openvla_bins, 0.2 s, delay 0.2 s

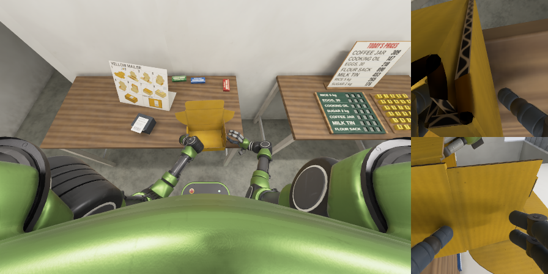R 150 -10 890, -88 -47 3, 15 -34 -93, 62, tips 0 -38 145, 12 40 147, -12 40 147. L -110 18 961, 6 -3 100, -97 -25 5, 39, tips 0 29 146, 12 -27 146, -12 -28 146. Base. Head 0 66. Camera 910, 0 -41 -91

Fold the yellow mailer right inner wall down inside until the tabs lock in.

124 126 128 125 142 103 149 128 128 128 128 128 128 128 128 128 128 128 128 128 128 128 102 128 128 128 128 127 129 128 128 128 128 128 128 128 128
